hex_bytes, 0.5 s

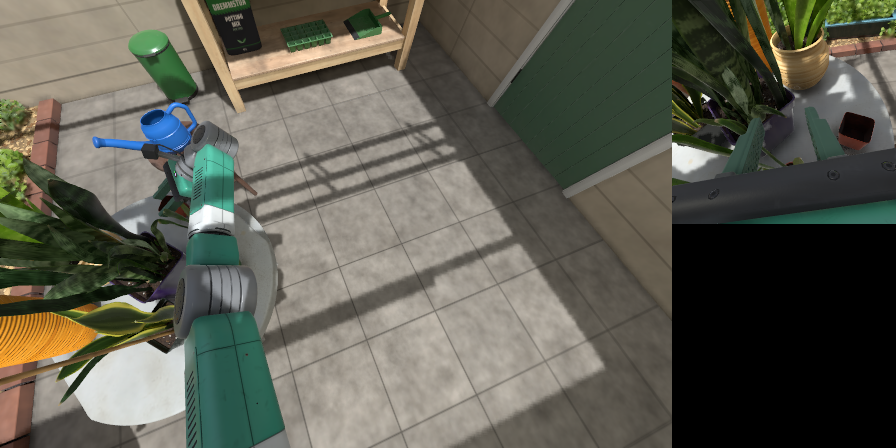R -442 513 254, -76 48 -44, -50 0 87, 46. Camera 1294, 0 93 36, 100 0 0

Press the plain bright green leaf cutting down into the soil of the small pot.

78680669A6A98238C5B25
